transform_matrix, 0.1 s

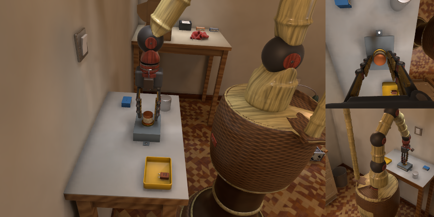R 480 -11 87, 0 0 -100, -99 11 0, 48. Camera 526 682 566, -12 -83 -55, -99 10 6
matrix: -0.110 -0.994 0.003 0.480 -0.994 0.110 -0.004 -0.011 0.003 -0.003 -1.000 0.087; gripper: 0.048

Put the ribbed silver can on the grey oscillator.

matrix: -0.110 -0.994 0.004 0.480 -0.994 0.110 -0.002 -0.010 0.002 -0.004 -1.000 0.110
